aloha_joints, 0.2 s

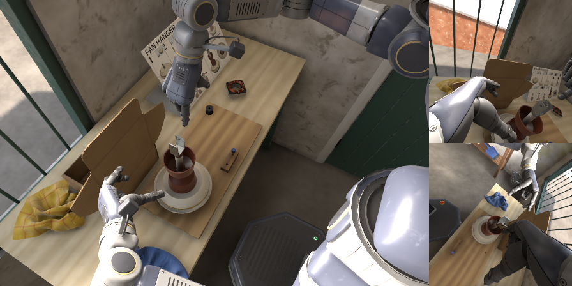R joints 13 85 -75 76 89 -88 -27, 479 3 366, -1 -34 -94, 2 94 -34, 69, tips 16 -12 123, 15 101 125, 6 44 74, -10 40 66, -22 40 59. L joints 74 32 -58 92 80 -72 9, 499 226 303, 1 -82 -57, -100 -1 0, 92, tips 15 12 123, 21 -106 124, 5 -85 123, -10 -40 66, -22 -39 60. Torso joints 704. Base. Camera 229 390 910, 24 -48 -84, -87 -48 3
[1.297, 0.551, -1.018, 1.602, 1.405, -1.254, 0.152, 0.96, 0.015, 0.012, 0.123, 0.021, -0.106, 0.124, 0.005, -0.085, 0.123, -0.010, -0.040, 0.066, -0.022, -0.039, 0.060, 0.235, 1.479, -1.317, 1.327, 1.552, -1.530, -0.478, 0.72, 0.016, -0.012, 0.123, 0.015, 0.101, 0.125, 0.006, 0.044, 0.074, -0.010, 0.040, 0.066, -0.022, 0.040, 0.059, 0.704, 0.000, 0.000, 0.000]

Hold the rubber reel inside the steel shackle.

[1.297, 0.550, -1.018, 1.603, 1.405, -1.254, 0.153, 0.75, 0.015, 0.011, 0.123, 0.016, -0.106, 0.124, 0.006, -0.044, 0.080, -0.010, -0.040, 0.065, -0.021, -0.039, 0.059, 0.235, 1.479, -1.317, 1.327, 1.552, -1.530, -0.478, 0.72, 0.016, -0.012, 0.123, 0.016, 0.105, 0.124, 0.006, 0.044, 0.074, -0.010, 0.040, 0.066, -0.021, 0.040, 0.059, 0.704, 0.000, 0.000, 0.000]
